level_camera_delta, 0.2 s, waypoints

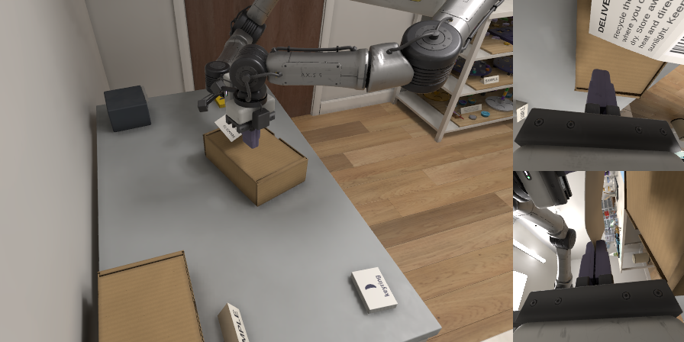R -3 495 824, 59 0 -81, 0 100 0, 0. L -10 501 679, 0 100 0, 80 0 59, 0. Base. Camera 633, 0 66 75, 100 -1 0

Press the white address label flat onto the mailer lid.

R501513499500500500499 L485502520 B500500500
